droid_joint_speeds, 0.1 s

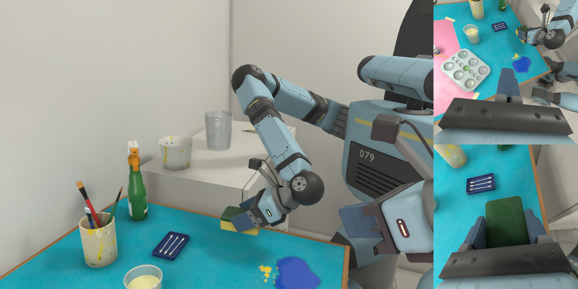R joints 114 1 -118 101 -108 100 137, 572 -15 78, 61 -55 -57, -67 -75 0, 65. L joints 59 49 -19 100 108 -88 151, 590 335 269, 22 -82 -53, -97 -26 0, 0. Torso joints 38. Camera 885 603 491, -35 -88 -31, -93 37 0

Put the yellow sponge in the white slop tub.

[-0.01, -0.32, 0.17, 0.10, -0.04, 0.03, 0.05, 0.45, 0.00, 0.00, 0.00, 0.00, 0.00, 0.00, 0.00, 1.00, 0.000]
